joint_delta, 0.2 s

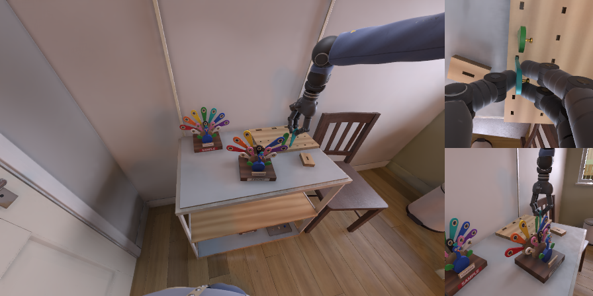R joints 123 36 -125 97 -71 23 127, 822 -268 899, 3 1 -100, 94 35 3, 1, tips 0 -13 176, 15 11 178, -15 11 177. Torso joints 511. Base. Camera 140 8 1335, 74 12 -66, 15 -99 0

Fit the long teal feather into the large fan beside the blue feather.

R527498495490495537390499t500514494i500490496m500490496 T501 B500500500
